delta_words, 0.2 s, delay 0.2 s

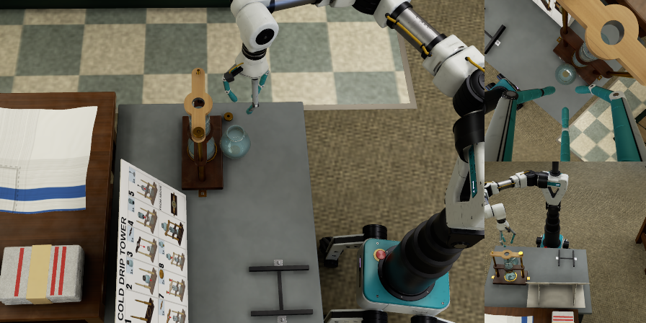R 50 1348 841, -6 100 -8, -25 6 97, 48, tips 0 -30 200, 26 15 200, -26 15 200. Camera 1614, 3 90 44, 100 -3 0

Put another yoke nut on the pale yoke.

R left 2 down 91 away 71 tipnear 4 cw 22 tipright 1 close 1t500500500i500500500m500500500
